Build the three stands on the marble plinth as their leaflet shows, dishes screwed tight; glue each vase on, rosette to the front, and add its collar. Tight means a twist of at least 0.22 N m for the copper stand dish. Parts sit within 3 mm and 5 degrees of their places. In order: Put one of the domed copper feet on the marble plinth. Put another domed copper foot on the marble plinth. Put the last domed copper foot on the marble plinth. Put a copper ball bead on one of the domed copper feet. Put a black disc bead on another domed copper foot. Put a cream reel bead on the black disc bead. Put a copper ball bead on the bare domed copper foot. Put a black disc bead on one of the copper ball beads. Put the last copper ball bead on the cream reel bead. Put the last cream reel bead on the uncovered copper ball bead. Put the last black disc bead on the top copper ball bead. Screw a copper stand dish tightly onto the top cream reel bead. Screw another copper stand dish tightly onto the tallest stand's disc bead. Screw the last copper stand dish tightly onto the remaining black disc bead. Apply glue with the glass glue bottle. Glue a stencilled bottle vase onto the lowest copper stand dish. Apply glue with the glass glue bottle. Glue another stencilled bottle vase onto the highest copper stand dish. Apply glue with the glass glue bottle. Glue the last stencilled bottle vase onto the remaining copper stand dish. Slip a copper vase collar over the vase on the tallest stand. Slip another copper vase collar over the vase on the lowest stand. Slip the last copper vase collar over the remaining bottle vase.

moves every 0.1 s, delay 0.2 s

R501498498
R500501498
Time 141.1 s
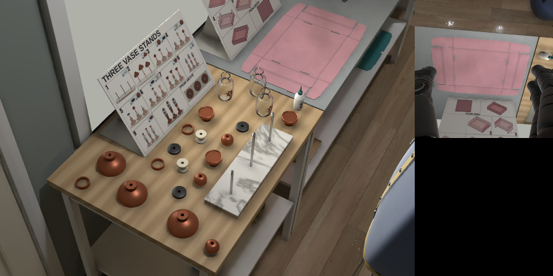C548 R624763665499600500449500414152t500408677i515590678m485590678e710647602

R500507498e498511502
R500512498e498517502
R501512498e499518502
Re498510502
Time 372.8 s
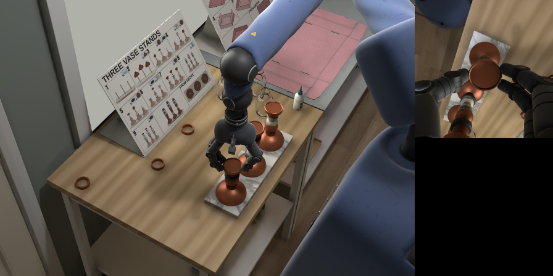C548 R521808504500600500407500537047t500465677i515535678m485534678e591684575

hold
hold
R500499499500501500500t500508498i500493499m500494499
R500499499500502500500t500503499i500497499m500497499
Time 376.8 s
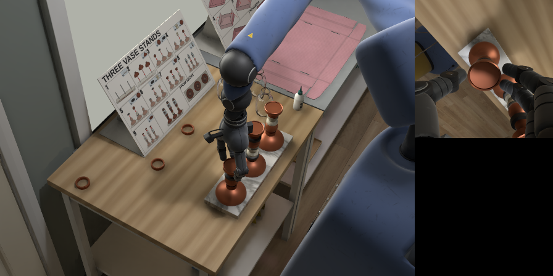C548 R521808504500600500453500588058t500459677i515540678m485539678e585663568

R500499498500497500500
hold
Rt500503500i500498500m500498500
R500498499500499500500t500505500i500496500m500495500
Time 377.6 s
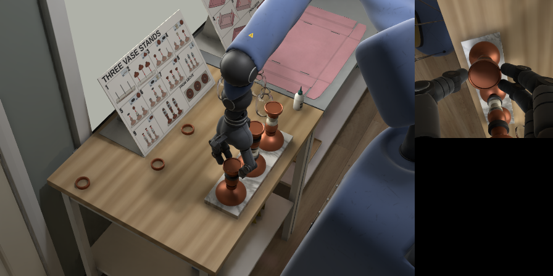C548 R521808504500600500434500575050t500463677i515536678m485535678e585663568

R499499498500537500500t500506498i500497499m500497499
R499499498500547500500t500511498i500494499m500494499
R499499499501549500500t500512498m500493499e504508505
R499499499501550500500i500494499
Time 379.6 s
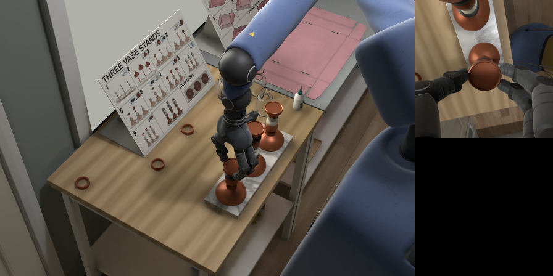C548 R521809505500600500549500413048t500464677i515535678m485534678e589675573

R502499499500550500500
R502499499500550500500e504506502
R502499499500550499500
R502499498501550499500
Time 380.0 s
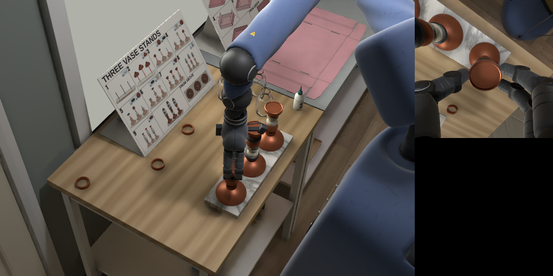C548 R521809505499600499478499402048t500465677i515536678m485535678e590678574

R501499498501550499500m500492498e503506503
R501499497501550500500
R501499497500550500500e504506502
R501499498500550500500
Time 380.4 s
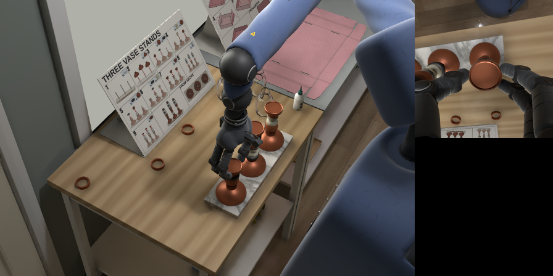C548 R521809505500600500419500441048t500465677i515536678m485535678e590680575

R500499498500550499500
R500499498500550499500e501507501
R499499498501550500500
R499499498501537500500
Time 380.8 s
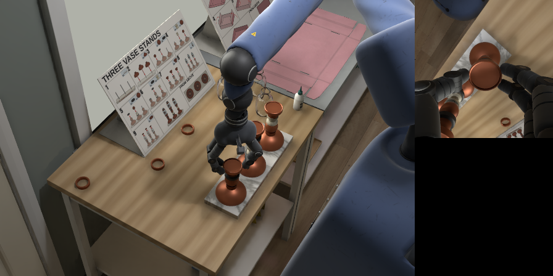C548 R521809504500600499401500510048t500465677i515536678m485535678e591683575

R500499498500518500500
hold
hold
Rt500509498
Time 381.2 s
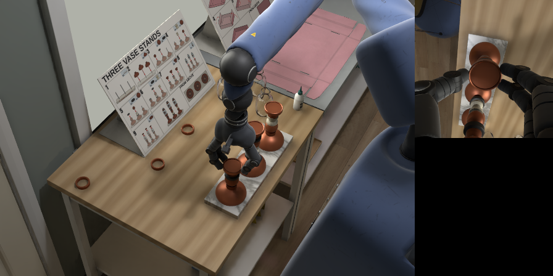C548 R521809504500600499410500543048t500465677i515535678m485534678e591684576

R500499499500501500500t500504499i500497499m500496499
R500499499500502500500t500499500i500501500m500501500
R500499498500500500500t500498500i500502500m500502500
R500499498500495500500t500498500i500503500m500503500
R500499499500478500500t500497500i500504500m500504500e500497498
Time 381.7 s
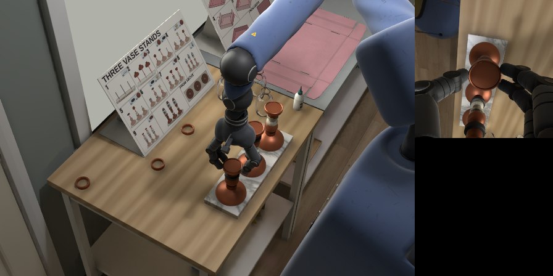C548 R521809504500600499410500544050t500463677i515536678m485535678e591684576

R500499499500461500500i500503500
R500499499500452500500t500497500i500501500e501494499
R500499499500451500500
R499498499500451500500t500499500
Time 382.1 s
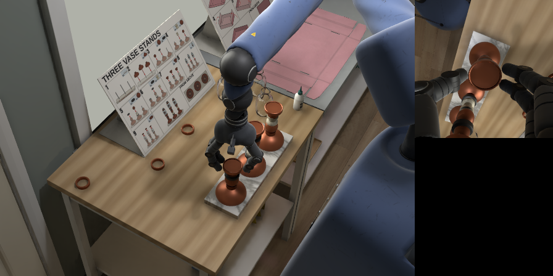C548 R521809504500600499400500507057t500460677i515540678m485539678e591682575

R500499499500451500500e501497499
R500499499500451500500
R500499499500451500500e501496499
R499498499500451500500
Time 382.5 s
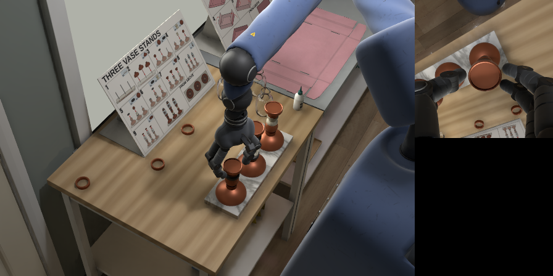C548 R521809505500600500420500440058t500459677i515540678m485539678e590680575

R499498499500450500500e501494499
R499499499499451500500
R500499499500451500500e501496499
R500499499500451500500e501495499
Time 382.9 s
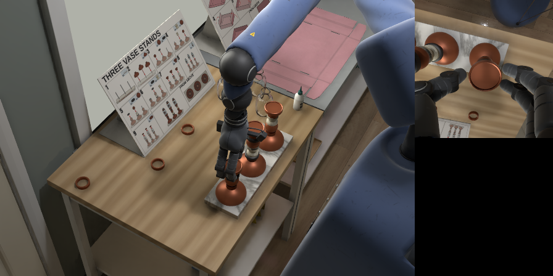C548 R521809505500600500480500402058t500459677i515540678m485539678e590678574

R499499498500451500500
R499499498500451500500e500495499
R499499498500451500500
R499498498499450500500e502494499
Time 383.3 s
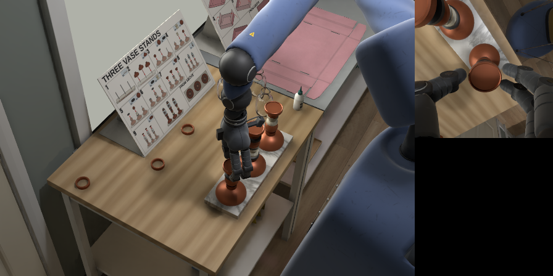C548 R521809505500600500548500412058t500459677i515540678m485539678e588675573

R500499498499451500500
R500499499500451501500e502495499
R500499498500451501500
R499498498500451500500e500495499
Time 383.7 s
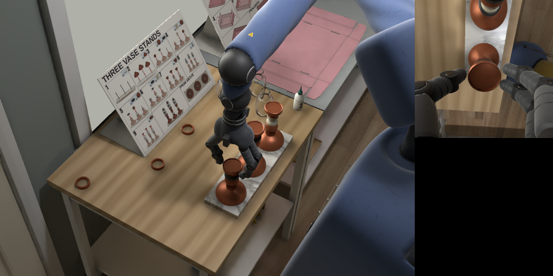C548 R521809505500600499594499466058t500459677i515540678m485539678e588673572

R500499498500451500500
R500499498500451500500e501494499
R501499498499454500500
R500498498500470500500
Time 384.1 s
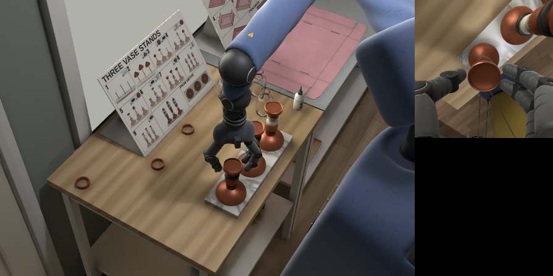C548 R521809504500600500593500536058t500459677i515540678m485539678e587670571

hold
hold
hold
R500499497500499500500t500505500i500496500m500495500
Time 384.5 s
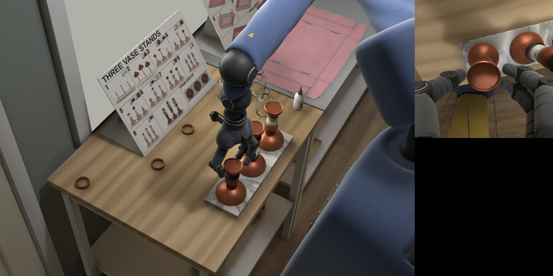C548 R521809504500600500575500566058t500459677i515540678m485539678e586669570

R500499497500498500500
R499499497500499500500t500505500i500496500m500495500
R499499498500505500500t500499500i500496500m500495500
R500499499500522500500t500499500i500500501m500499500e504503502
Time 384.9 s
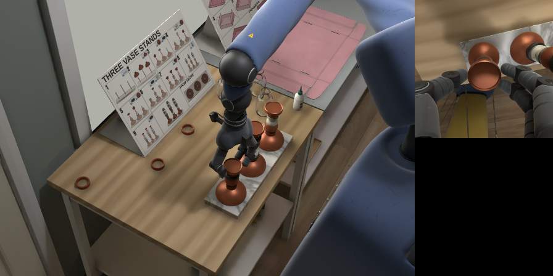C548 R521809504500600500574500568051t500463677i515537678m485536678e586669570

R500499499500540500500t500508498i500495499m500495499
R500499499500549500500t500516496i500490497m500489497e506506504
R500499499501551500500t500521494i500486496m500485496
R500498499501550500500
